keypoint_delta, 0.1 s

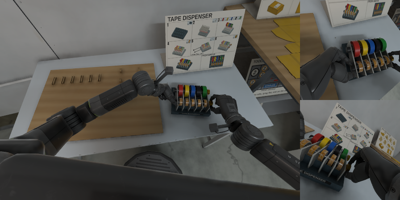R 291 557 304, -10 86 51, 8 -50 86, 10, tips 15 29 125, 15 64 125, 7 44 71, -10 40 64, -21 39 58. L 115 559 320, 64 67 -38, -7 -45 -89, 8, tips 15 -29 124, 15 -61 125, 7 -44 71, -10 -40 63, -21 -39 57. Base. Head 7 58. Camera 621, -1 87 50, 100 1 0

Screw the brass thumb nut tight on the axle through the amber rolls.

R502488530498514448496534435t502516495i502488497m500500497r500500498l501500498 L497493474504524555504506544t501486496i502514496m500500498r500500498l500500498 B500500500 E499500
